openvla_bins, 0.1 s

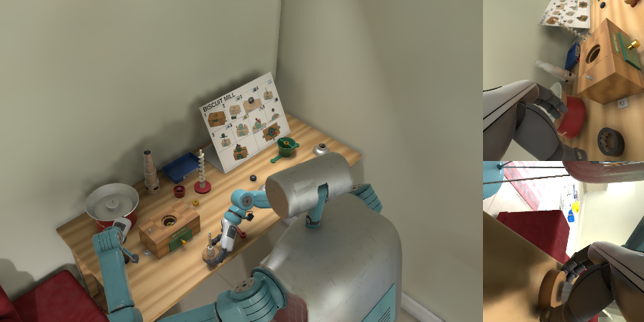R -106 325 1565, -68 60 42, 11 65 -75, 52, tips 16 10 124, 21 77 126, 5 76 126. L -394 256 1460, -30 54 78, -18 78 -61, 63, tips 15 -8 124, 21 -86 125, 4 -86 125. Base. Camera 1290, 2 -76 -66

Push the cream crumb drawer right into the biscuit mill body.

123 130 126 128 128 128 99 128 128 128 128 128 128 128 128 128 128 128 128 128 127 126 169 128 128 128 128 128 128 128 128 128 128 128 128
